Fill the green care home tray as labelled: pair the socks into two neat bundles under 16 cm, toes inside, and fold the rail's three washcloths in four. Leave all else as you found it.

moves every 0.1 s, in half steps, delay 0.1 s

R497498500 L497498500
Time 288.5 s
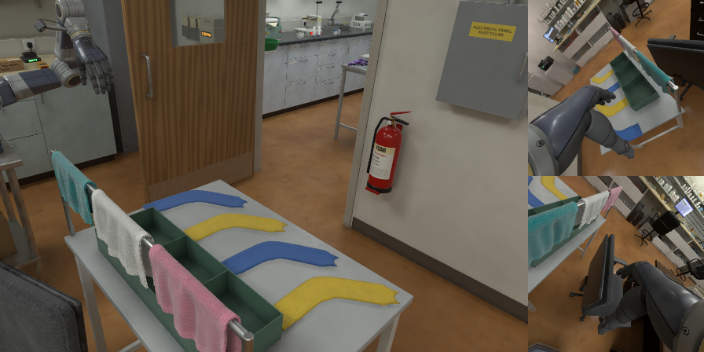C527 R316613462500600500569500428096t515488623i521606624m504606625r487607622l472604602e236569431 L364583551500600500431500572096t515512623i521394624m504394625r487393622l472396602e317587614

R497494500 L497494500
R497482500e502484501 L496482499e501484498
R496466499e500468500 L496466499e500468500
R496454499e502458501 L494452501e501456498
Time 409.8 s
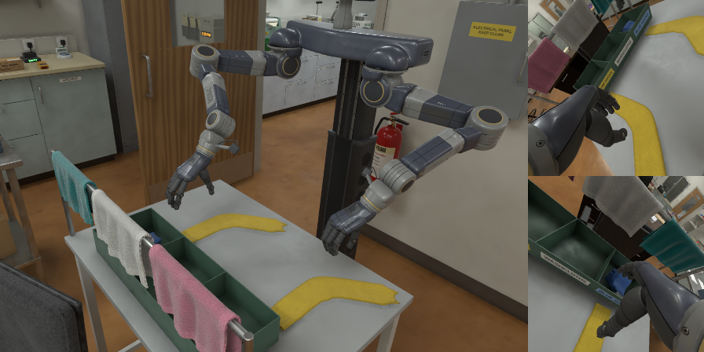C527 R449652502500600499428499431096t515483621i521610622m504611623r488611619l472608599e447569591 L553660462500600500598500521040t515480625i521426625m504426625r488425621l473423609e645586499

hold
R500500503
hold
R500500500
R499500502
R500500503
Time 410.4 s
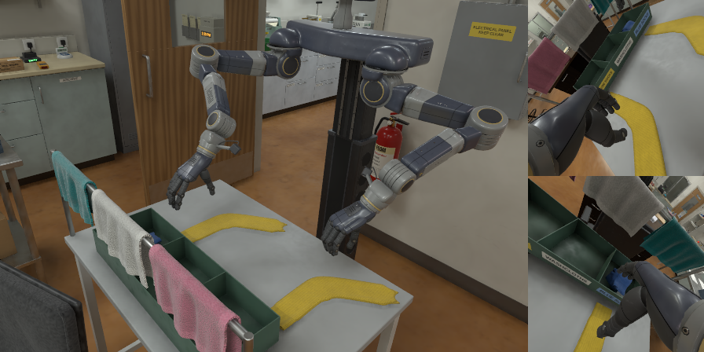C527 R449652502500600500428500431096t515483621i521610622m504611623r488611619l472608599e447570591 L553660462500600500598500521040t515480625i521426625m504426625r488425621l473423609e645586499

hold
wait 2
Rt500501500i500499501m500499500
Rt500503501i500497502m500498501r500499501l500500501
Rt500504502i500496502m500497502r500497501l500497503
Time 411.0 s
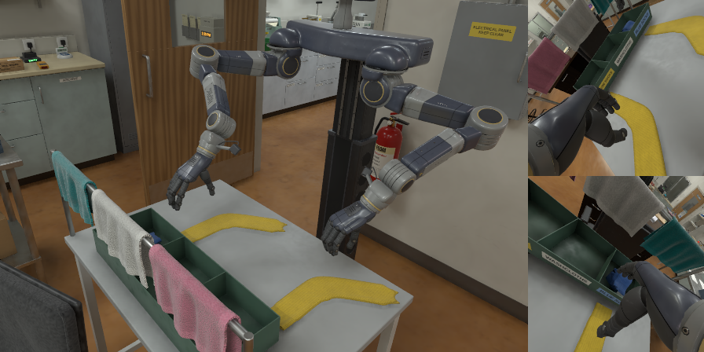C527 R449652502500600500428500431096t515484621i521610622m504610623r488611619l472608599e447570591 L553660462500600500598500521040t515480625i521426625m504426625r488425621l473423609e645586499

Rm500497502r500496502
Ri500498501
Rl500499501
hold
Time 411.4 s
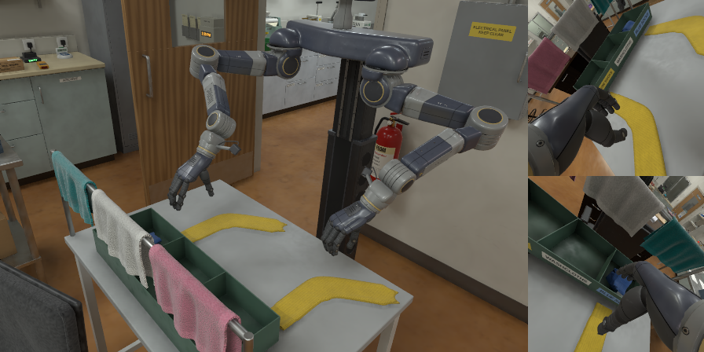C527 R449652502500600500428500431096t515487623i521606624m504607625r488608621l472604602e447570591 L553660462500600500598500521040t515480625i521426625m504426625r488425621l473423609e645586499

hold
B500503500
B500511501
B501522501
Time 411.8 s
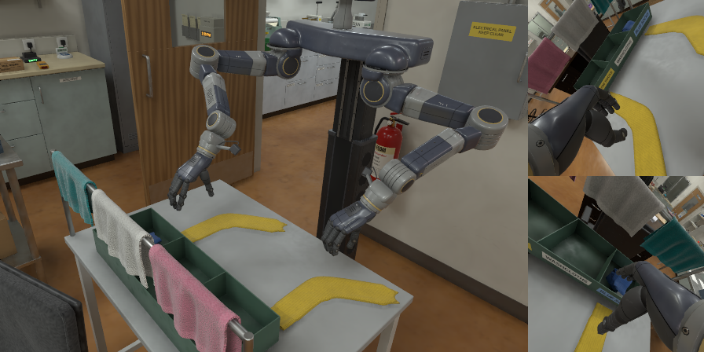C527 R450652501500600499428500431096t515488623i521606624m504607625r488607622l472605602e448570589 L554659462500600500598500521040t515480625i521426625m504426625r488425621l473423609e647586498

B501534501
B501544502
B501551503
B501554503
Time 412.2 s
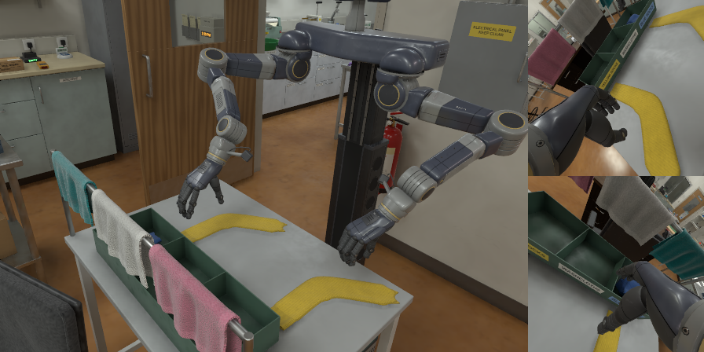C527 R461652489500600499428500431096t515488623i521606624m504607625r488607622l472605602e456570580 L564659450500600500598500521040t515480625i521426625m504426625r488425621l473423609e655586489

B501555503
B502554502
B502550502
B501544502
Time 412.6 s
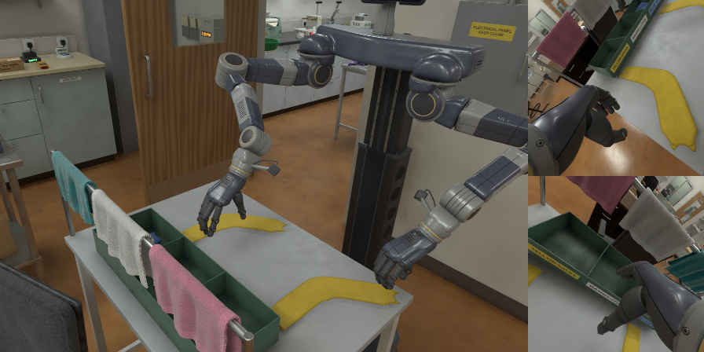C527 R478652470500600500429500430096t515488623i521606624m504607625r488607622l472605602e472570561 L582660432500600500598500522040t515480625i521426625m504426625r488425621l473423609e672586472

B501535502
B501525501
B500513501
hold
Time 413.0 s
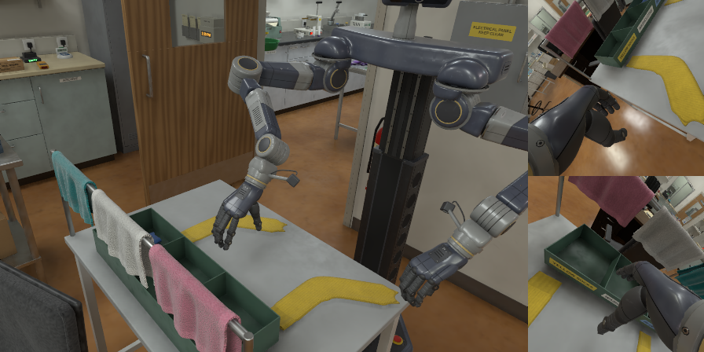C527 R488652458500600500429500430096t515488623i521606624m504607625r488607622l472605602e482570548 L592660421499600500597500522040t515480625i521426625m504426625r488425621l473423609e683586460

hold
hold
hold
L505502496500500500500
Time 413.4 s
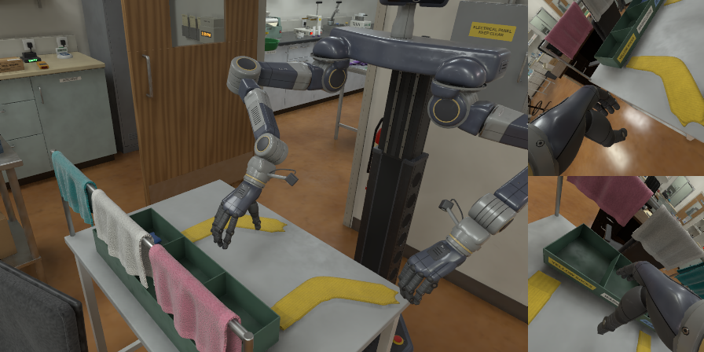C527 R487652460500600499429500430096t515488623i521606624m504607625r488607622l472605602e483570548 L591659422500600500597500522040t515480625i521426625m504426625r488425621l473423609e684586460

hold
hold
hold
hold
